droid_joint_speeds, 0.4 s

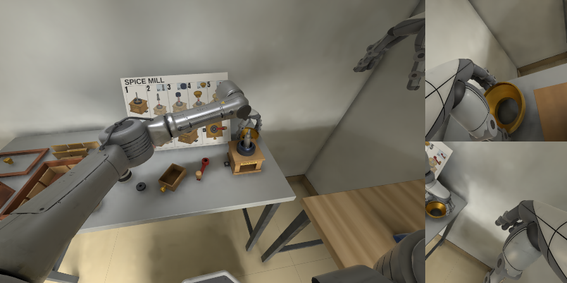R joints 84 120 -59 101 -70 76 -172, 442 -497 353, 0 0 -100, 100 0 0, 104, tips 9 -10 133, 25 112 135, 7 113 135, -11 113 131. L joints 81 5 -64 72 69 -59 11, 638 -272 44, 0 0 -100, -34 94 0, 85, tips 11 -2 134, 26 -103 136, 7 -102 135, -11 -44 67. Torso joints 585. Base. Camera 136 -19 489, 72 -13 -68, -18 -98 0

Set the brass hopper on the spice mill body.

[0.00, 0.00, -0.01, 0.01, 0.00, -0.01, 0.00, 0.00, 0.000, 0.000, 0.000, 0.000, 0.000, 0.000, 0.000, 0.000, 0.000, 0.000, 0.000, 0.000, 0.01, 0.01, -0.01, 0.02, 0.01, 0.00, 0.01, 0.33, 0.000, 0.000, 0.000, 0.000, 0.000, 0.000, 0.001, 0.002, -0.002, 0.000, -0.003, -0.010, 0.003, 0.000, 0.000, 0.000]
